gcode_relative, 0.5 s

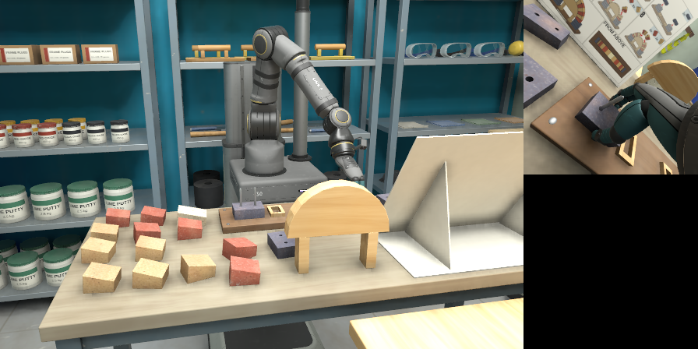R 420 168 38, 0 1 -100, 100 -1 0, 47, tips 13 8 104, 18 67 105, 3 67 105. Base. Camera 1356 -249 423, -94 17 -30, 19 98 -1

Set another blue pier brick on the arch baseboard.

G91 G1 X0.0 Y0.7 Z35.7 A0.0 B0.0 C0.0 S65.2
M100 (thumb) -0.1 -10.3 0.0
M100 (index) -0.1 11.8 0.0
M100 (middle) -0.1 11.8 0.1
